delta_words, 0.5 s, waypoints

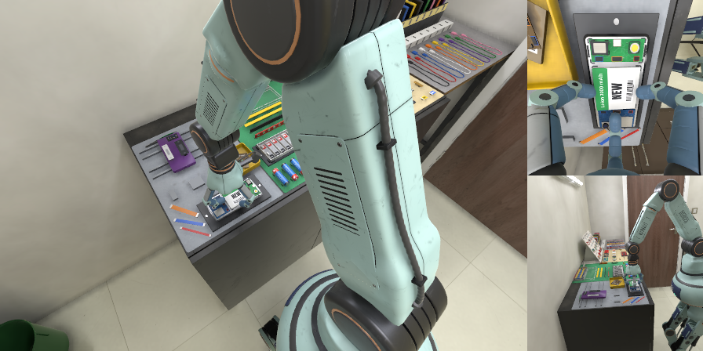R -92 615 354, 1 100 -1, 8 -1 -100, 50, tips 0 -37 137, 32 22 137, -20 11 129. Camera 644, 0 82 57, 100 0 0

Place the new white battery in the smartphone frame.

R right 1 up 9 near 1 ccw 1 close 15t500508498i491486496m500500500
